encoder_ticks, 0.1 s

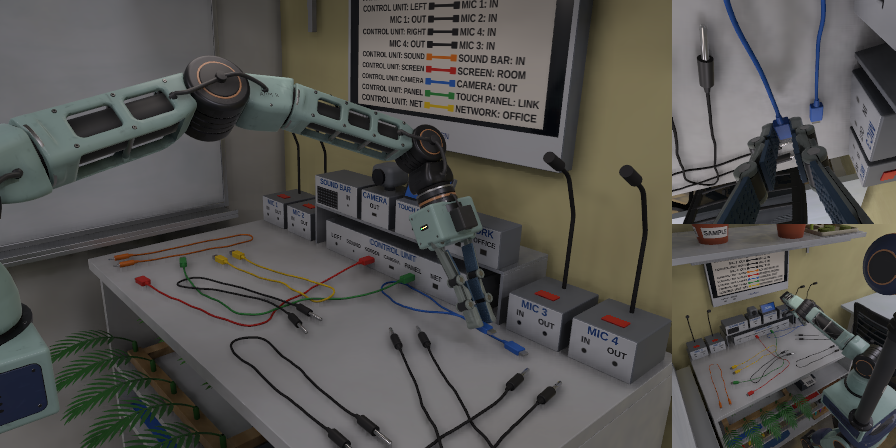R joints -13 74 -43 48 10 64 86, 694 -192 882, -4 -54 -84, 100 -4 -2, 16. Torso joints 368. Base. Camera -4 -707 1309, 59 74 -32, 78 -62 0
1905,2896,1553,2596,2161,2781,3022,16,368,0,0,2048

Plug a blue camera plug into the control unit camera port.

1865,2814,1600,2719,2155,2689,2888,0,368,0,0,2048
